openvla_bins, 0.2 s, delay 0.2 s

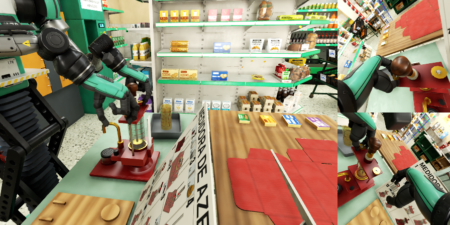R -137 20 502, 2 91 42, 95 -15 29, 44, tips 15 17 124, 24 76 125, 6 77 125, -10 40 66, -22 39 60. L -108 -41 691, 1 91 42, -96 12 -24, 16, tips 16 -29 124, 27 -61 124, 10 -59 123, -10 -40 60, -21 -39 54. Camera 1255, -1 -91 -41

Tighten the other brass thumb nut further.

128 128 128 128 128 128 118 128 128 128 128 128 128 128 128 128 128 128 128 128 128 128 129 128 127 128 160 144 3 128 128 128 128 128 128 128 128 128 128 128 128 128 128 128
